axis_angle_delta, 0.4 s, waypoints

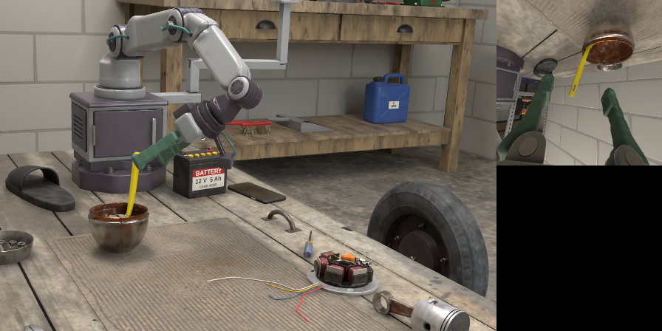R 450 -83 171, -52 -58 -63, 65 -74 14, 81. Camera 1611 -530 475, -85 47 -24, 48 88 5

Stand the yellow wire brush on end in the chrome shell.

position: 1.3 2.2 4.1; rotation: 0.80 -0.60 0.07 6.2; gripper: 10.0
